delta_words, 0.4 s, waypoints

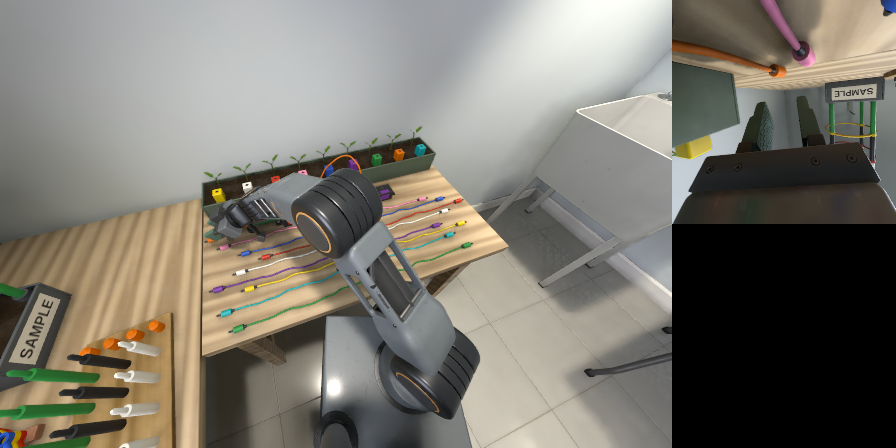R -358 537 384, -83 56 -3, 8 7 -99, 32. Base. Head 1 53. Camera 603, 0 80 60, 100 0 0

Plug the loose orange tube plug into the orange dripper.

R right 1 down 4 away 3 tipnear 4 cw 5 tipleft 4 B500500500
